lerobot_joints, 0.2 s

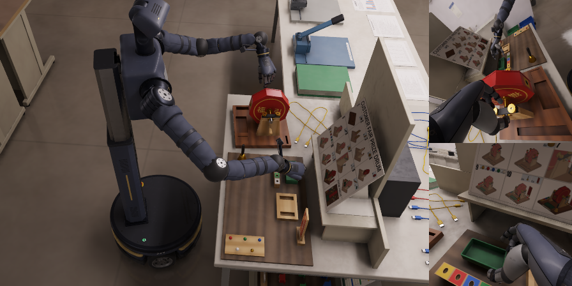R joints 53 52 -78 73 66 -23 51, 645 -305 81, 11 45 -88, 97 -24 -1, 47, tips 15 4 124, 15 89 125, 6 43 75, -10 40 66, -22 39 60. L joints 55 26 -36 71 77 -87 -53, 612 155 225, -1 0 -100, -19 98 0, 17, tips 15 -24 124, 15 -69 125, 6 -44 74, -10 -40 65, -21 -39 59. Torso joints 756. Base. Camera 45 -1425 1535, 14 67 -73, 98 -18 2
{"right_j1.pos": 53.5, "right_j2.pos": 51.9, "right_j3.pos": -77.5, "right_j4.pos": 73.4, "right_j5.pos": 65.7, "right_j6.pos": -23.3, "right_j7.pos": 51.1, "right_grip.pos": 49, "right_thumb_x.pos": 15.0, "right_thumb_y.pos": 4.3, "right_thumb_z.pos": 124.2, "right_index_x.pos": 14.7, "right_index_y.pos": 88.8, "right_index_z.pos": 125.0, "right_middle_x.pos": 6.0, "right_middle_y.pos": 43.4, "right_middle_z.pos": 74.6, "right_ring_x.pos": -9.9, "right_ring_y.pos": 40.2, "right_ring_z.pos": 66.0, "right_little_x.pos": -21.6, "right_little_y.pos": 38.8, "right_little_z.pos": 59.5, "left_j1.pos": 54.7, "left_j2.pos": 25.9, "left_j3.pos": -35.8, "left_j4.pos": 71.0, "left_j5.pos": 76.6, "left_j6.pos": -87.0, "left_j7.pos": -52.9, "left_grip.pos": 18, "left_thumb_x.pos": 15.4, "left_thumb_y.pos": -24.5, "left_thumb_z.pos": 124.0, "left_index_x.pos": 15.4, "left_index_y.pos": -69.0, "left_index_z.pos": 125.4, "left_middle_x.pos": 6.0, "left_middle_y.pos": -43.7, "left_middle_z.pos": 73.8, "left_ring_x.pos": -9.5, "left_ring_y.pos": -40.4, "left_ring_z.pos": 65.5, "left_little_x.pos": -21.4, "left_little_y.pos": -38.8, "left_little_z.pos": 59.1, "t1.pos": 756.0, "forward.pos": 0.0, "left.pos": 0.0, "turn_left.pos": 0.0}

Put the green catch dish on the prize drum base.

{"right_j1.pos": 53.0, "right_j2.pos": 49.6, "right_j3.pos": -79.7, "right_j4.pos": 69.4, "right_j5.pos": 66.2, "right_j6.pos": -19.8, "right_j7.pos": 50.1, "right_grip.pos": 48, "right_thumb_x.pos": 14.6, "right_thumb_y.pos": 4.6, "right_thumb_z.pos": 123.8, "right_index_x.pos": 15.1, "right_index_y.pos": 88.6, "right_index_z.pos": 125.3, "right_middle_x.pos": 6.0, "right_middle_y.pos": 43.9, "right_middle_z.pos": 74.4, "right_ring_x.pos": -10.3, "right_ring_y.pos": 40.3, "right_ring_z.pos": 66.3, "right_little_x.pos": -21.4, "right_little_y.pos": 38.9, "right_little_z.pos": 59.5, "left_j1.pos": 54.8, "left_j2.pos": 25.9, "left_j3.pos": -35.8, "left_j4.pos": 71.1, "left_j5.pos": 76.6, "left_j6.pos": -87.2, "left_j7.pos": -52.8, "left_grip.pos": 18, "left_thumb_x.pos": 15.2, "left_thumb_y.pos": -24.4, "left_thumb_z.pos": 124.0, "left_index_x.pos": 15.2, "left_index_y.pos": -67.9, "left_index_z.pos": 125.3, "left_middle_x.pos": 5.8, "left_middle_y.pos": -43.5, "left_middle_z.pos": 73.6, "left_ring_x.pos": -9.5, "left_ring_y.pos": -40.4, "left_ring_z.pos": 64.7, "left_little_x.pos": -20.7, "left_little_y.pos": -38.5, "left_little_z.pos": 58.3, "t1.pos": 754.8, "forward.pos": 0.0, "left.pos": 0.0, "turn_left.pos": 0.0}
